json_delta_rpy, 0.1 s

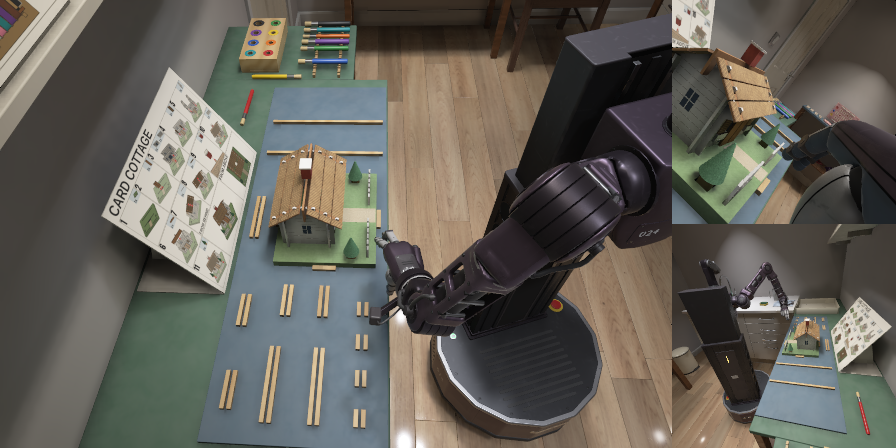R 11 -482 114, -45 -5 -89, -89 13 44, 81, tips 13 -11 103, 20 89 104, 6 90 105, -8 34 55, -18 33 50. Base. Camera 453 -671 877, -59 13 -80, 28 96 -5

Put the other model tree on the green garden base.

{}
